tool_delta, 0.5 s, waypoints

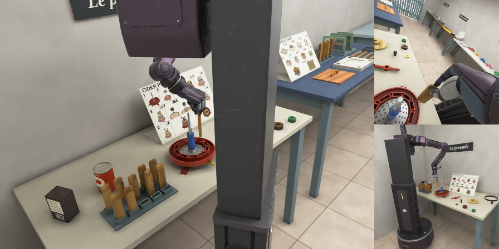R 4 441 929, 7 98 16, 99 -4 -16, 0, tips 13 33 105, 14 47 105, 5 36 58, -8 35 51, -18 33 47. Base. Camera 670, -4 47 88, 100 8 0

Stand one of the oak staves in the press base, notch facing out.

R562518549506502463500t500504499i500496499m500500501r500500500l500500500 B500500501
